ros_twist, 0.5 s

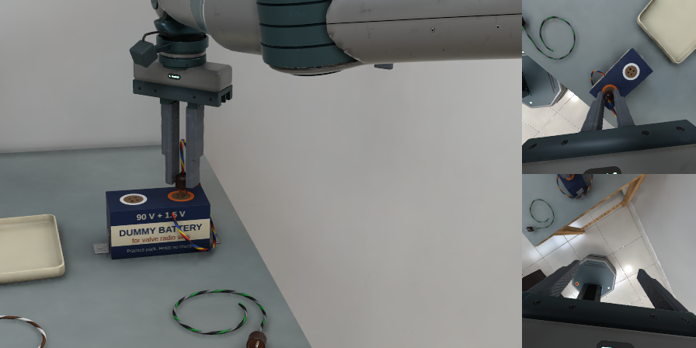R 509 -119 288, 0 0 -100, 0 -100 0, 128. L 756 57 107, 0 0 -100, 100 3 0, 21. Camera 252 971 541, 36 -85 -38, -91 -40 4

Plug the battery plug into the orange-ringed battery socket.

right_twist: {linear: {x: 0.000, y: 0.000, z: 0.000}, angular: {x: 0.00, y: 0.00, z: 0.00}}
right_gripper: {position: 0.128}
left_twist: {linear: {x: 0.003, y: 0.001, z: -0.001}, angular: {x: 0.00, y: 0.00, z: 0.02}}
left_gripper: {position: 0.000}
